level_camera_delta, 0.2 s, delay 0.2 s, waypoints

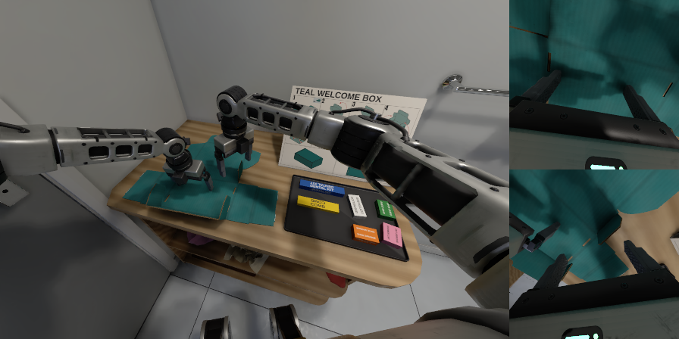R -61 388 400, -4 100 -1, 70 4 72, 99. L -213 471 382, 2 99 14, 98 0 -18, 110. Base. Head -8 46. Camera 492, 0 72 70, 100 0 0

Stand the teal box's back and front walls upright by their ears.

R500500504499490500509 L501505500500500499500 B501500500 E499499
